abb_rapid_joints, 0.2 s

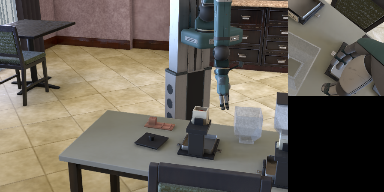R joints 29 46 124 -9 25, 444 -177 910, -10 34 -93, 62 -71 -33, 43, tips 15 18 124, 24 76 125, 6 76 126. Torso joints 791. Base. Camera 1693 -1330 1585, -81 46 -36, 50 87 -1
MoveAbsJ [28.5,46.1,124.1,-9.3,24.5], vmax, fine, tool0;
g_MoveTo 43.3;
Set_thumb [14.8,17.7,124.4];
Set_index [24.0,76.0,125.5];
Set_middle [6.2,76.1,125.7];
Set_torso [790.6];
Set_base [0.0,0.0,0.0];

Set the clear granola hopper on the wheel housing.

MoveAbsJ [28.1,46.0,123.2,-5.2,41.3], vmax, fine, tool0;
g_MoveTo 43.5;
Set_thumb [14.7,17.8,124.4];
Set_index [24.0,75.8,125.5];
Set_middle [6.2,76.0,125.8];
Set_base [-0.1,0.0,0.0];
